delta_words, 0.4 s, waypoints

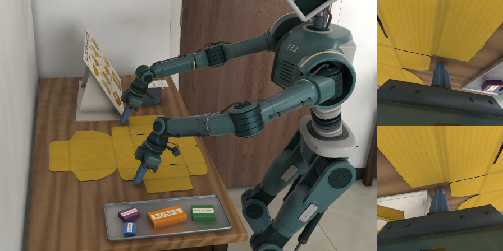R -218 959 1898, -40 91 -9, 22 0 -98, 0. L -125 957 1465, -41 91 -9, 21 0 -98, 0. Base. Camera 976, 2 46 89, 100 -4 0

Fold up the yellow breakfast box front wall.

R right 1 down 8 near 1 tipaway 0 L right 1 down 8 near 1 open 1 B500500500
